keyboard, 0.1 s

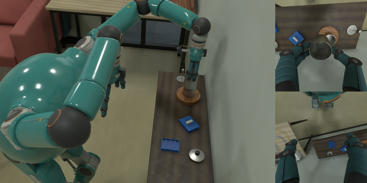R -67 653 695, 0 100 0, 31 0 95, 126, tips 0 -75 146, 12 74 147, -12 74 147. L 267 772 990, 0 100 -1, 22 1 98, 51, tips 0 34 145, 12 -34 146, -12 -34 146. Base. Camera 950, 2 67 74, 100 -3 0

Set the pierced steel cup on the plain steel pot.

L> d3 f2 w12 x15
